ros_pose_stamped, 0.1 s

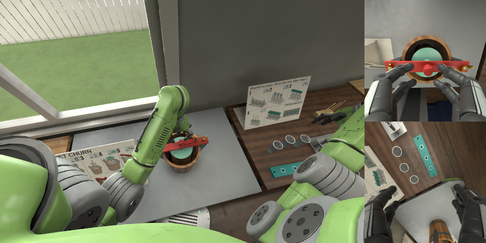R 445 -505 357, 0 0 -100, -100 10 0, 118, tips 18 -67 147, 18 67 147, -18 67 147, -18 -66 147. L 391 71 290, 1 -3 -100, 34 -94 3, 46, tips 19 32 146, 18 -31 146, -18 -26 145, -18 26 145. Base. Head 9 57. Camera 99 8 876, 53 8 -84, 15 -99 0
right_pose: {position: {x: 0.4445, y: -0.5051, z: 0.3566}, orientation: {x: -0.672, y: 0.741, z: 0.000, w: 0.000}}
right_gripper: {position: 0.1178}
right_thumb: {thumb_x: 0.0181, thumb_y: -0.0672, thumb_z: 0.1469}
right_index: {index_x: 0.0184, index_y: 0.0666, index_z: 0.1471}
right_middle: {middle_x: -0.0184, middle_y: 0.0672, middle_z: 0.1471}
right_ring: {ring_x: -0.0184, ring_y: -0.0664, ring_z: 0.1472}
left_pose: {position: {x: 0.3905, y: 0.0710, z: 0.2896}, orientation: {x: 0.985, y: 0.174, z: 0.004, w: 0.015}}
left_gripper: {position: 0.0463}
left_thumb: {thumb_x: 0.0188, thumb_y: 0.0317, thumb_z: 0.1462}
left_index: {index_x: 0.0184, index_y: -0.0306, index_z: 0.1460}
left_middle: {middle_x: -0.0184, middle_y: -0.0261, middle_z: 0.1452}
left_ring: {ring_x: -0.0184, ring_y: 0.0262, ring_z: 0.1454}
base: {forward: 0.0000, left: 0.0000, turn_left: 0.000}
head: {pan: 0.149, tilt: 1.000}

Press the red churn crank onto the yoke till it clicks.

right_pose: {position: {x: 0.4462, y: -0.5050, z: 0.3562}, orientation: {x: -0.672, y: 0.741, z: 0.000, w: 0.000}}
right_gripper: {position: 0.1180}
right_thumb: {thumb_x: 0.0181, thumb_y: -0.0671, thumb_z: 0.1469}
right_index: {index_x: 0.0184, index_y: 0.0666, index_z: 0.1472}
right_middle: {middle_x: -0.0184, middle_y: 0.0677, middle_z: 0.1470}
right_ring: {ring_x: -0.0184, ring_y: -0.0663, ring_z: 0.1472}
left_pose: {position: {x: 0.4396, y: 0.1092, z: 0.2915}, orientation: {x: 0.985, y: 0.175, z: 0.001, w: 0.008}}
left_gripper: {position: 0.0517}
left_thumb: {thumb_x: 0.0189, thumb_y: 0.0342, thumb_z: 0.1462}
left_index: {index_x: 0.0184, index_y: -0.0340, index_z: 0.1459}
left_middle: {middle_x: -0.0184, middle_y: -0.0331, middle_z: 0.1465}
left_ring: {ring_x: -0.0184, ring_y: 0.0333, ring_z: 0.1464}
base: {forward: -0.0001, left: 0.0001, turn_left: 0.000}
